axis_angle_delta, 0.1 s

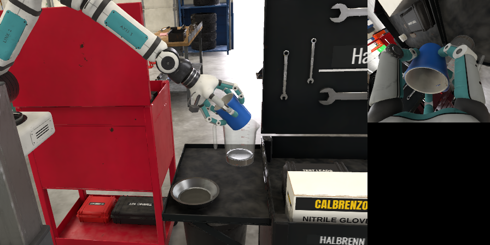R 203 -698 1204, 15 -72 -67, 97 25 -6, 71, tips 0 -43 146, 42 -13 146, 26 36 146, -25 35 146, -41 -13 146. Camera -818 -723 1581, 91 16 -38, 15 -99 -6

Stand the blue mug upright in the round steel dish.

position: -3.5 2.2 -1.2; rotation: 0.93 0.03 -0.37 9.7; gripper: 5.6; thumb: 0.0 2.0 -0.7; index: -3.1 1.0 -1.3; middle: -2.1 -2.5 -1.4; ring: 1.9 -2.4 -1.3; little: 2.9 1.0 -1.2
